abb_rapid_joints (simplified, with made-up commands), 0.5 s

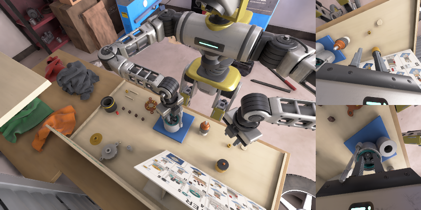R joints 85 25 -92 116 84 -88 18, 340 -40 943, 0 0 -100, -96 28 0, 27. L joints 93 63 -87 131 -86 93 -144, 330 220 1004, 0 0 -100, 52 85 0, 35. Torso joints 432. Base. Camera 628 167 1586, -40 -38 -83, -55 83 -11
T_ROB_R: MoveAbsJ [85.2,24.6,-92.0,115.9,84.5,-88.4,17.8], v10, fine, tool0;
T_ROB_R: g_MoveTo 26.8;
T_ROB_L: MoveAbsJ [92.7,63.0,-86.9,130.6,-85.6,93.4,-143.7], v10, fine, tool0;
T_ROB_L: g_MoveTo 35.1;
Set_torso [432.0];
Set_base [0.0,0.0,0.0];

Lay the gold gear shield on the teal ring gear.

T_ROB_R: MoveAbsJ [88.6,25.8,-88.5,113.8,89.0,-91.5,15.9], v80, fine, tool0;
T_ROB_R: g_MoveTo 21.7;
T_ROB_L: MoveAbsJ [92.7,62.9,-86.9,130.6,-85.6,93.4,-143.7], v10, fine, tool0;
